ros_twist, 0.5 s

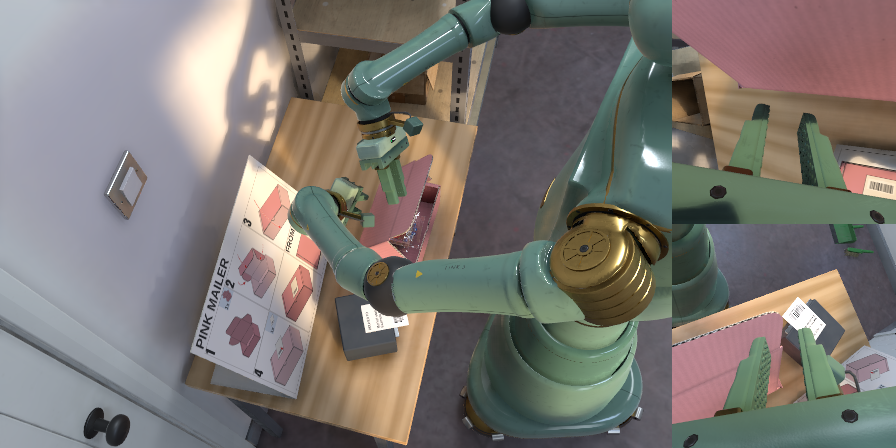R 399 90 1043, -47 47 -75, 4 86 51, 25. L 503 71 894, -9 -60 -80, 13 79 -61, 25. Base. Camera 87 633 2153, 31 -35 -88, -88 -47 -12

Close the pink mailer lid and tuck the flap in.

right_twist: {linear: {x: -0.030, y: 0.010, z: -0.029}, angular: {x: 0.02, y: -0.10, z: -0.11}}
right_gripper: {position: 0.025}
left_twist: {linear: {x: -0.018, y: -0.001, z: -0.025}, angular: {x: -0.01, y: -0.03, z: -0.09}}
left_gripper: {position: 0.101}
cmd_vel: {linear: {x: 0.000, y: 0.000}, angular: {z: 0.000}}
